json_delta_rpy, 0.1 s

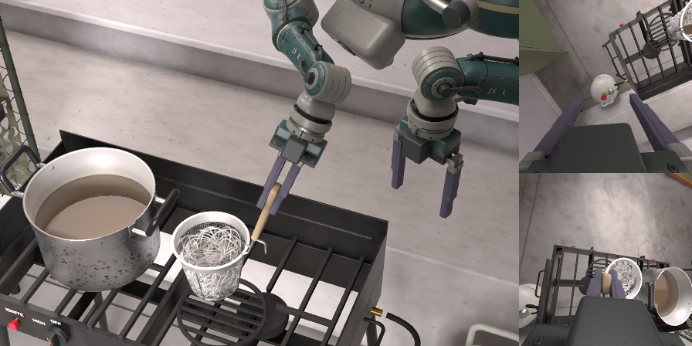R 465 69 356, 51 -9 -86, 35 -89 30, 11. L 348 282 437, 0 0 -100, 0 -100 0, 80. Camera 1159 787 1375, -50 -53 -69, -71 71 -3

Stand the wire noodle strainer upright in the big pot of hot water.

{"right": {"position": {"x": 0.1, "y": 0.7, "z": 4.0}, "grip": 0.00}, "left": {"position": {"x": -0.4, "y": -0.2, "z": 4.6}}}
